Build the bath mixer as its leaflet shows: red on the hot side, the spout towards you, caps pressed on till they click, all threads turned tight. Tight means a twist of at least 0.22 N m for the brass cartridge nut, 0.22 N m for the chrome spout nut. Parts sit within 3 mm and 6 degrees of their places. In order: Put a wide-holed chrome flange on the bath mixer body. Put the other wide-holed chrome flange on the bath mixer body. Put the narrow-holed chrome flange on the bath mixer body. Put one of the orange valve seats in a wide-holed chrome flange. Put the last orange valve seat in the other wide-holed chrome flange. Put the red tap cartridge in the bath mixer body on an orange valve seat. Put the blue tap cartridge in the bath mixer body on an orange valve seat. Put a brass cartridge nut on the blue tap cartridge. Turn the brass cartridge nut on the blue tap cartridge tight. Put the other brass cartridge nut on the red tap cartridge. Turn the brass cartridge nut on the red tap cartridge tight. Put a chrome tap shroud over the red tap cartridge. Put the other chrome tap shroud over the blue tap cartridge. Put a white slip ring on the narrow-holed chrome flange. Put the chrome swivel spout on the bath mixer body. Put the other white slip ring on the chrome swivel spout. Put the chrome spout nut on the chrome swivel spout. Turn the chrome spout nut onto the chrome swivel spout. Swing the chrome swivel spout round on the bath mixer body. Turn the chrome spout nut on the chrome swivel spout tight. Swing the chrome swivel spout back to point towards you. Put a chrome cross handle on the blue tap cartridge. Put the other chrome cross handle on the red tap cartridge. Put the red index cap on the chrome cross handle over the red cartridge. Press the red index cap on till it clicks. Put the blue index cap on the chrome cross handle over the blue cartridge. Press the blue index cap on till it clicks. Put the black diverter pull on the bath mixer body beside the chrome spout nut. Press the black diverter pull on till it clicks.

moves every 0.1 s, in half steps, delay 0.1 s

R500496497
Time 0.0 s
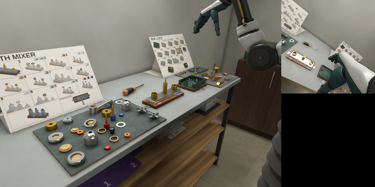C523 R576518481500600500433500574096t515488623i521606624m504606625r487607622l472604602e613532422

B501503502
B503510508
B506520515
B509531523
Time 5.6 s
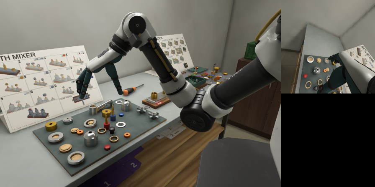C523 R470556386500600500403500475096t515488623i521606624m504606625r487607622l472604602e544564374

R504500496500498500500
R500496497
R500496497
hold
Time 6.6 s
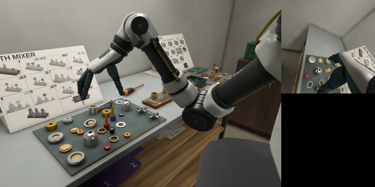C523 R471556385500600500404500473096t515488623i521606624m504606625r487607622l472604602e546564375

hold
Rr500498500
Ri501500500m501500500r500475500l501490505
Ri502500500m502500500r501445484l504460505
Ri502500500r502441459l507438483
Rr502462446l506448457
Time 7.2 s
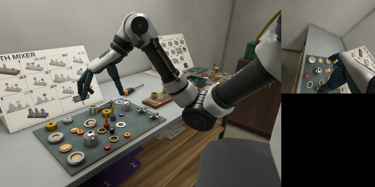C523 R471556385500600500404500473096t515488623i522605624m505606625r488565615l474577610e546564375

Rr502487462l503475456
Rl500497473
Rr500500496l500500493
Rr500500498l501500498
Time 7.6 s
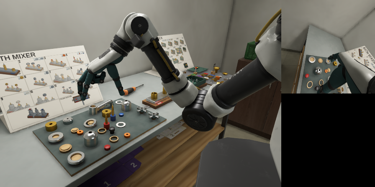C523 R471556385500600500404500473096t515488623i523606624m506606625r490540568l478538562e546564375

Rl501500498
Rl501500498
hold
Rl500501499
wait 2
R494496489t500506501i501491501m500493500
R483502477500498500500t500512501i501485501m500488500
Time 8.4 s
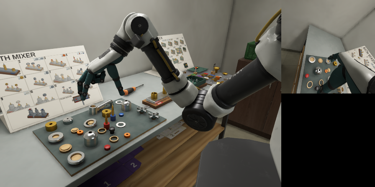C523 R471556385500600500404500473096t515488623i523605624m506606625r490540566l479539560e546564375

R466530460500496500500t500513501i500486501m500488500
R453562448500494500500t500513500i500489500m500488500
R450580442500492500500t500511500i500496500m500489500
R450582442500492500500t500506500i500497500m500495500
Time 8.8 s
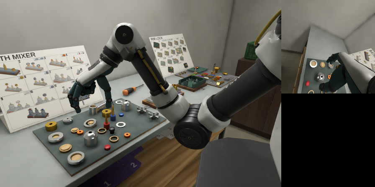C523 R463565377500600499405500470070t515504624i524588626m506591625r490540566l479539559e537568361

R456576448503494500500t500501500i500501500
R462570453503494500500t500509500i500495500m500497500r500500499l500500499
R473562465t500502500i500497500m501497500r500501500l500499500
R483552477t500512499i500495499m500494499r500500499l500500499
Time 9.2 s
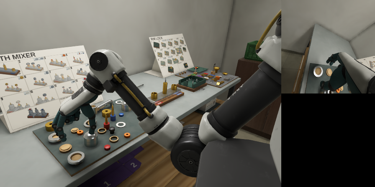C523 R454582367501600500406500465059t515511624i524585626m506586625r490540566l479539559e532572341

R493538490t500497500i500501500m500499500r500500501l500500501
R497524494i500501500m500501500
R500510497
hold
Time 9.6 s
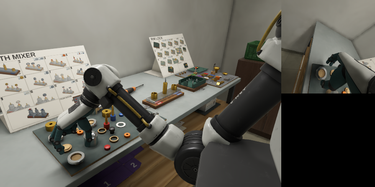C523 R452590365500600500406500465058t515511624i524584625m506584625r490540566l478539560e533573337

hold
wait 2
R503514497
R501530496
R501536496
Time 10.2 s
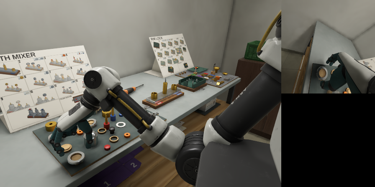C523 R452592365500600500406500465059t515510624i524584625m506584625r490540566l478539560e534574336

R500534497
R501528499
R501520499
R501508499
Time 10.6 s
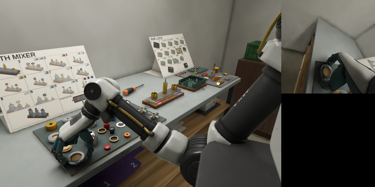C523 R452599365500600500406500466059t515510624i524584625m506584625r490540566l478539560e537575335

hold
hold
R500498497
R500494497t500505500i500495500m500495500
hold
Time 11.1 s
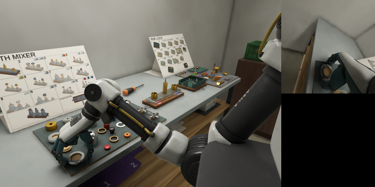C523 R452600365500600500406500466059t515510624i524584625m506584625r490540566l478539560e537575335

Rt500505500i500495500
Rt500504500i500495500m500495500
Rt500504500i500495500
Rt500499500i500499500m500495500
Rt500504500i500499500m500499500r500500499l500500499
Rt501510498i499497499m500498499r500500497l501500498
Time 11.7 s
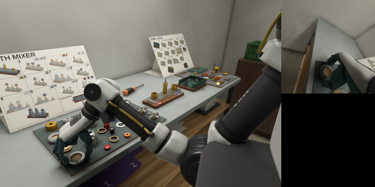C523 R452599365500600500406500466048t515513625i524577626m506577625r490540566l478539560e537575335

Rt501517498i499493499m500496499l501500497
Rt501515498m500494499r500500497
R503492497i499491499m500492498r500500497l501500497
R503474497r500500497
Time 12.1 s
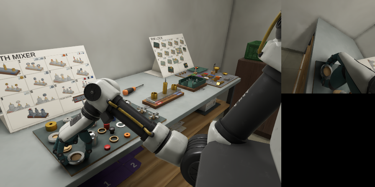C523 R452599365500600500406500466046t515517624i524577625m506578625r490540563l479539557e537575335

R503452503t500514498r500500497l501500498
R511438528r500500497l500500498
R523436557
R531444579500502500500r500501497l500500498
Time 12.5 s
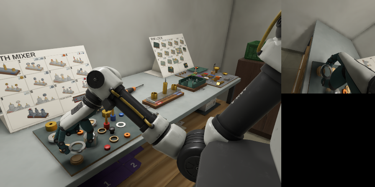C523 R454590369500600500406500466045t515516624i524576625m506577625r491540559l479539554e535574339

R536452592499504501500
R540462593
R540466593500504500500t501515498r499501499l500501499
R541472592500506500500
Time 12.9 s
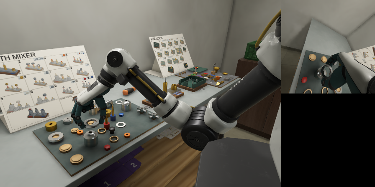C523 R461581388500600500405500467045t515516624i523576625m506577625r491541557l479539552e543570362

R544476592500506500500
R550482592500506500500i500492499r500501499l500501499
R553486592500506500500
R554488590500506500500
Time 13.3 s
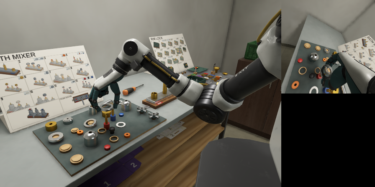C523 R471577408500600500404500472045t515516624i524576625m506577625r490542556l478541551e556561382

R557488588500506500500
R558488586500506500500
R561486586501506501500
R564486583501508501500
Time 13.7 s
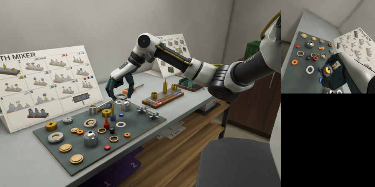C523 R483575428500600499403500476045t515516624i524576625m507577625r490542556l478541551e570549395

R567486583501508499500
R568488582501508499500
R569486578500508500500
R572486575500508500500
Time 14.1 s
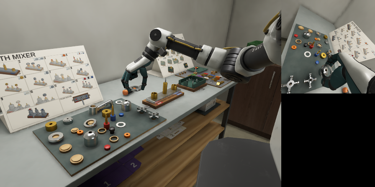C523 R497573446500600500402500481045t515516624i524576625m507577625r490542556l478541551e580536402

R572488575501510499500
R569490569501510499500
R562492559500508500500t502515498r500501500l500501500
R551498545500506500500
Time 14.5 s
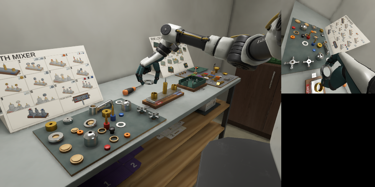C523 R512572462500600500401500488045t515516624i524576625m507577625r490542556l478541551e586526405

R538506532
R520514517
R506514503
R501508496
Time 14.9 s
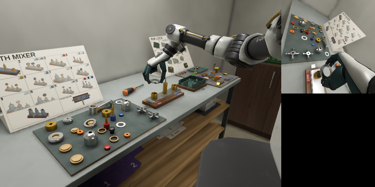C523 R518574468500600499400500490045t515516624i524576625m507577625r490543556l478542551e584525406

hold
hold
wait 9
R500494494
hold
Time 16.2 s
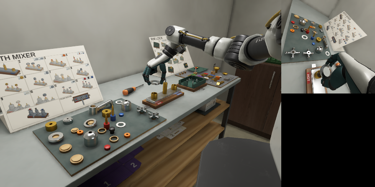C523 R518575468500600500401500490045t515516624i524576625m507577625r490543556l478542551e584526405

hold
hold
R501518496
R503540494
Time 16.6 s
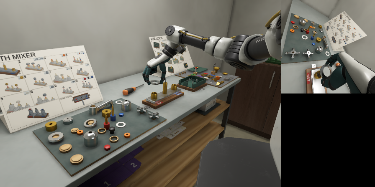C523 R518575468500600500401500490045t515516624i524576625m507577625r490543556l478542551e584526405

R503550494499502499500
R501546496
R500534494
R501520496
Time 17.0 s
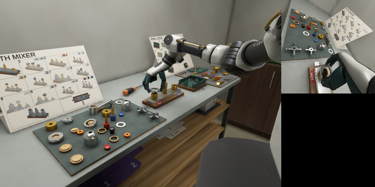C523 R519586468501600499400501491045t515516624i524576625m507577625r490543556l478542551e581531404

R501514496
R500516497
R500518497
R501518496
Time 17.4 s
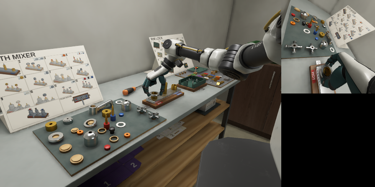C523 R519591468501600499400501491045t515516624i524576625m507577625r490543556l478542551e579534403

R500510494
Rt501511498i499494499m500495499
Rt501504500i500498500m500498500
Rt500499500i500501500m500501500
Rt500497500i500504500m500503500
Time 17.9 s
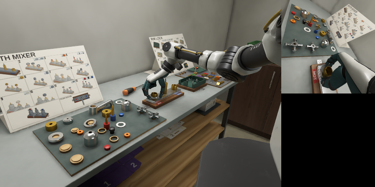C523 R518593468501600499400501491047t515515625i524576625m507577625r490543556l478542551e578535403

Rt500497500i500504500m500504500
hold
hold
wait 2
R503478497
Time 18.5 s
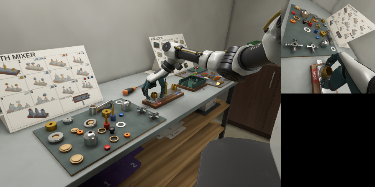C523 R518593468501600499400501491054t515512625i524580625m507581625r490543556l478542551e578535403

R503458497
R501436496i500501500r500498504l500500502
R501420496r500499504l501498505
R501418496t500501500r500497504l500499503
